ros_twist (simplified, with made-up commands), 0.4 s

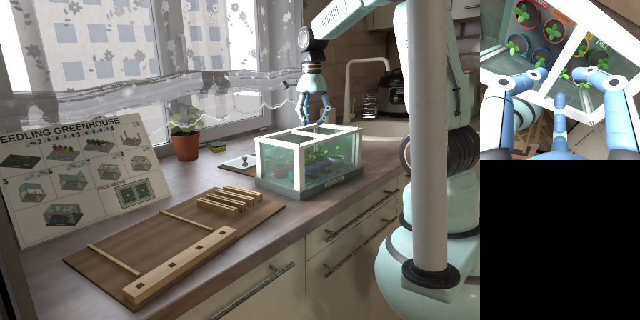R 396 -103 204, 1 3 -100, -9 -100 -3, 39, tips 0 -27 147, 24 13 147, -24 14 147. Base. Camera -236 773 397, 72 -63 -28, -67 -74 -7

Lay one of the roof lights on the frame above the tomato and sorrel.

twist: {linear: {x: 0.000, y: 0.000, z: 0.001}, angular: {x: 0.00, y: 0.00, z: 0.00}}
gripper: {position: 0.039}
thumb: {thumb_x: 0.000, thumb_y: 0.000, thumb_z: 0.000}
index: {index_x: 0.000, index_y: 0.000, index_z: 0.000}
middle: {middle_x: 0.000, middle_y: 0.000, middle_z: 0.000}
cmd_vel: {linear: {x: 0.001, y: -0.015}, angular: {z: 0.000}}
